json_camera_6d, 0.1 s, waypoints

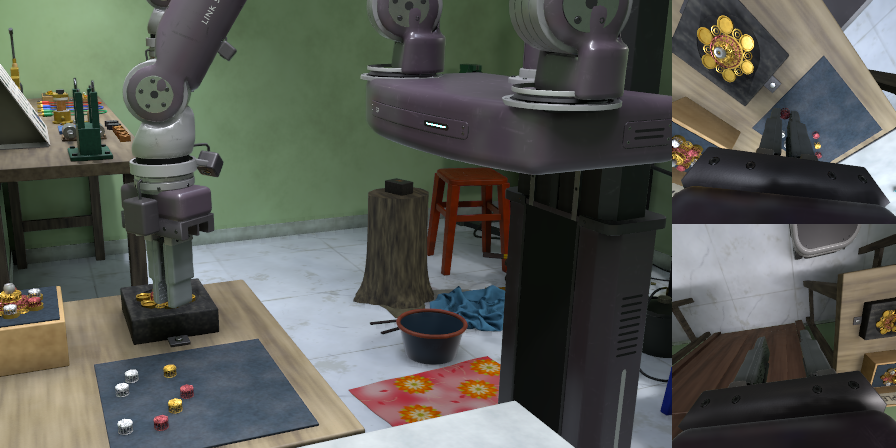R -255 -138 1182, -1 96 27, 40 25 -88, 45. L -184 77 842, 1 96 26, 82 14 -56, 13. Base. Camera 1180, 0 -96 -27
{"right": {"position": [-0.255, -0.138, 1.182], "rotation": [0.918, -0.100, 0.383, 0.395, 0.250, -0.884], "gripper": 0.045}, "left": {"position": [-0.184, 0.077, 0.842], "rotation": [0.578, -0.220, 0.785, 0.816, 0.144, -0.560], "gripper": 0.013}, "base": [0.000, 0.000, 0.000]}

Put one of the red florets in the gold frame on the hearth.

{"right": {"position": [-0.254, -0.138, 1.182], "rotation": [0.916, -0.100, 0.389, 0.401, 0.248, -0.882], "gripper": 0.045}, "left": {"position": [-0.225, 0.061, 0.897], "rotation": [0.585, -0.222, 0.780, 0.811, 0.153, -0.565], "gripper": 0.010}, "base": [0.001, -0.001, 0.000]}
